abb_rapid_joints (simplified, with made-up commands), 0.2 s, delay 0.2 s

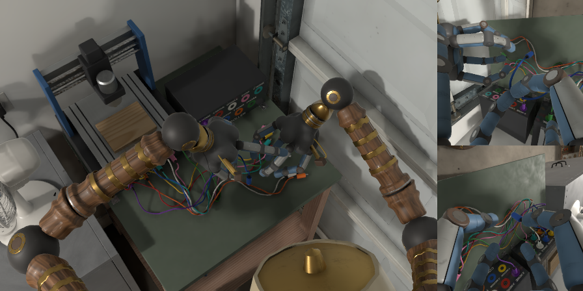R joints 30 49 -52 89 83 -103 -15, 684 -42 1003, -23 61 -75, 53 73 43, 62, tips 0 -41 179, 41 0 179, 0 41 179, -41 0 179. L joints 45 72 -74 118 76 -82 53, 669 47 1109, 26 -44 -86, -91 17 -37, 0, tips 0 14 160, 130 0 171, 0 -3 161, -122 0 175. Torso joints 354. Base. Camera 4 114 2301, 50 -2 -87, -9 -100 -3
T_ROB_R: MoveAbsJ [30.1,49.2,-51.5,88.8,83.1,-103.5,-15.1], v10, fine, tool0;
T_ROB_R: g_MoveTo 61.7;
T_ROB_R: Set_thumb [0.0,-40.6,179.2];
T_ROB_R: Set_index [40.5,-0.1,178.7];
T_ROB_R: Set_middle [0.0,40.7,179.0];
T_ROB_R: Set_ring [-40.5,-0.3,179.0];
T_ROB_L: MoveAbsJ [45.0,72.0,-73.9,118.3,75.8,-81.5,53.3], v10, fine, tool0;
T_ROB_L: g_MoveTo 0.0;
T_ROB_L: Set_thumb [0.0,14.5,160.3];
T_ROB_L: Set_index [129.6,0.3,170.8];
T_ROB_L: Set_middle [-0.2,-3.2,161.4];
T_ROB_L: Set_ring [-122.4,0.2,175.1];
Set_torso [354.1];
Set_base [0.0,0.0,0.0];

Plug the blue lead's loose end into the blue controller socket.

T_ROB_R: MoveAbsJ [25.7,57.9,-61.4,79.8,89.1,-103.2,-24.1], v200, fine, tool0;
T_ROB_R: g_MoveTo 56.9;
T_ROB_R: Set_thumb [0.0,-36.6,179.3];
T_ROB_R: Set_index [38.5,-0.1,178.7];
T_ROB_R: Set_middle [0.0,37.7,179.0];
T_ROB_R: Set_ring [-37.5,-0.3,179.0];
T_ROB_L: MoveAbsJ [45.0,72.1,-73.8,118.4,75.9,-81.6,53.4], v10, fine, tool0;
T_ROB_L: Set_thumb [0.0,10.0,157.6];
T_ROB_L: Set_index [129.3,0.3,171.1];
T_ROB_L: Set_middle [-0.3,6.0,153.5];
T_ROB_L: Set_ring [-128.5,0.2,170.8];
Set_base [0.1,0.0,0.0];
